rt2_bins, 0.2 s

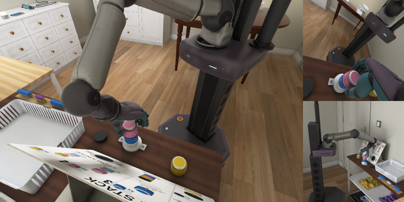R 508 27 98, 0 0 -100, -100 -8 0, 60, tips 15 9 125, 21 84 125, 4 84 125, -12 84 122, -28 86 110. Base. Camera 671 338 525, -48 -57 -67, -76 65 -1

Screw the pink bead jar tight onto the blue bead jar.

0 128 128 128 129 127 154 97 128 128 128 128 128 128 128 128 128 128 128 128 128 128 128 128 128 128
